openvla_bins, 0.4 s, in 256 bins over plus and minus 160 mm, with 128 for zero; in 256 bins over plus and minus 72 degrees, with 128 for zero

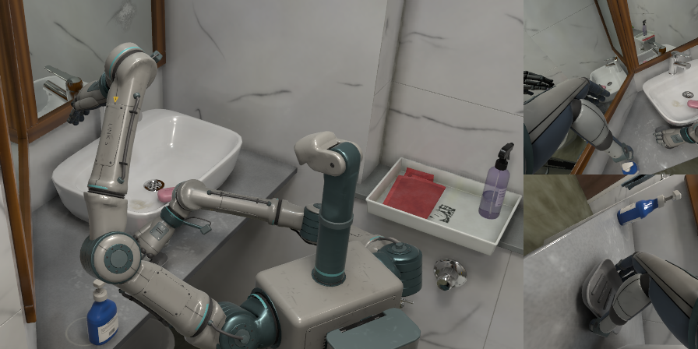R -308 229 1973, -45 61 66, -48 46 -75, 90, tips 14 -8 122, 21 102 120, 4 92 123, -13 94 120, -29 102 98. L -319 -109 1552, 2 65 76, 89 32 -31, 93, tips 15 10 122, 21 -103 119, 4 -105 123, -13 -106 119, -28 -102 98. Camera 1292, 5 -84 -54

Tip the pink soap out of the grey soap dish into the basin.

134 119 119 128 128 128 255 128 121 125 128 134 125 128 143 125 128 142 125 128 131 126 128 128 128 128 128 128 255 128 128 128 128 128 128 128 128 128 128 128 128 128 128 128
